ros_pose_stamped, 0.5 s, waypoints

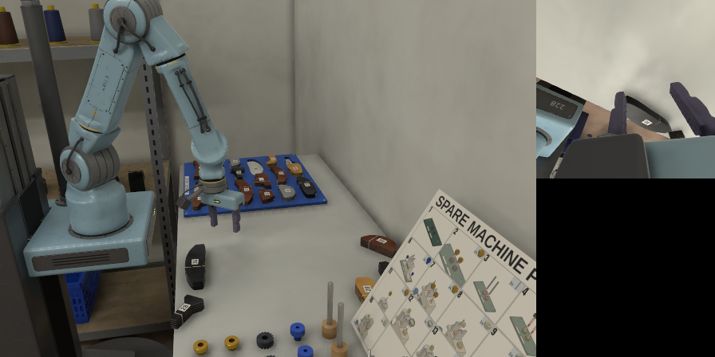R 364 -125 844, 0 0 -100, 78 -63 0, 56. Base. Camera 350 -1164 1367, 13 92 -37, 99 -15 -3
pose: {position: {x: 0.3638, y: -0.1249, z: 0.8441}, orientation: {x: 0.901, y: 0.433, z: 0.000, w: 0.000}}
gripper: {position: 0.0557}
base: {forward: 0.0000, left: 0.0000, turn_left: 0.000}

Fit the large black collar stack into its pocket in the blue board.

pose: {position: {x: 0.2819, y: -0.2331, z: 0.8363}, orientation: {x: 0.725, y: 0.689, z: 0.001, w: 0.000}}
base: {forward: 0.0000, left: -0.0001, turn_left: 0.000}
